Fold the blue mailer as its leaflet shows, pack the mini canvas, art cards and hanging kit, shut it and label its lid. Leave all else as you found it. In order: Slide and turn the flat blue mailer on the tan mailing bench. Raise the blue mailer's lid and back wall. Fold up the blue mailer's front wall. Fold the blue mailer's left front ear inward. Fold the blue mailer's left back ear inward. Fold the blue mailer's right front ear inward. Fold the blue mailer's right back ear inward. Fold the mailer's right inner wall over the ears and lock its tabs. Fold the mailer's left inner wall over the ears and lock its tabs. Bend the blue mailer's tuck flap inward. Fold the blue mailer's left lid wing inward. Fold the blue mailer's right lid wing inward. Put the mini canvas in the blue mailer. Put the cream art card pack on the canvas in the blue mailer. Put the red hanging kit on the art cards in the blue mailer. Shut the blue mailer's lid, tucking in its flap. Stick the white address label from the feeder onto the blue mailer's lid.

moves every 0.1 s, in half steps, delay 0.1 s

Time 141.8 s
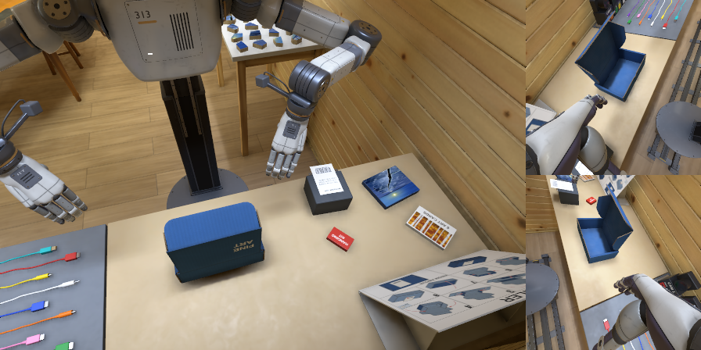C552 R386641344478593530578535449096t515488623i521606624m504606625r487607622l472603603e312601389 L514649389492590543525460588096t515533610i521374610m504373611r488373608l470378587e570609455

L620510514482472491500t500493504i500504502m500503501
L617510513482472491500t500499501i500501500m499500500
L617510513481472489500t500493504i500505503m500503501
L616510511481472489500t500504497i500499500m500500501
L616510511482472491500t500498501i500499500
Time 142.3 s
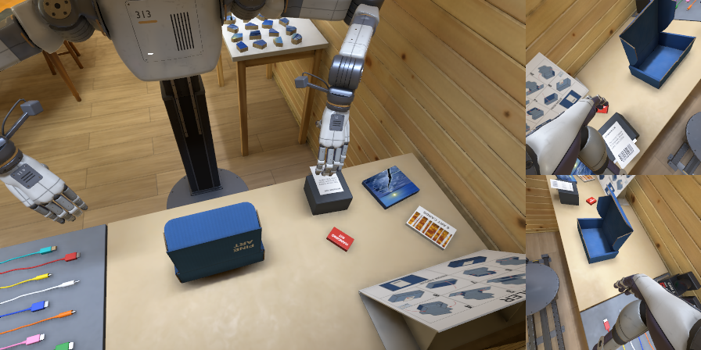C552 R386641344478593530578535449096t515488623i521606624m504606625r487607622l472603603e312601389 L544652391492596527500473596096t515528613i521378612m504376612r488375609l470379588e573594479

L616512511482472491500t500491505i500503501m500502501
L616512511484474490500t500502499i500499500m500499500
R500500500 L616512511485476492500m500499500
L615512509485476492500
L616512511485476492500
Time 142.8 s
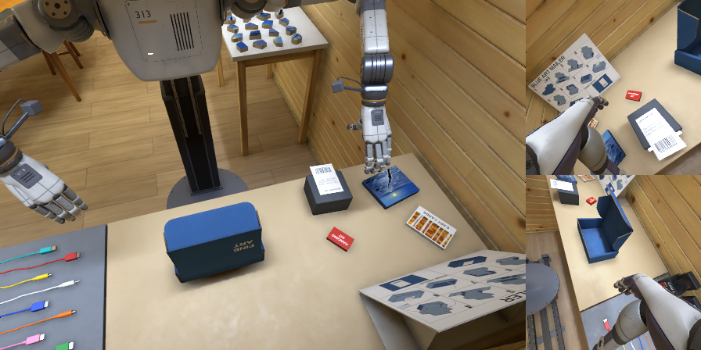C552 R386641344478593530578535449096t515488623i521606624m504606625r487607622l472603603e312601389 L573655393494599511476488596096t515530612i521376612m504375613r488375609l470379588e571581490

L614512512487478491500
L613512510487478491500
L615514509485478492500
L599530508488480493500
L581550508490484494500
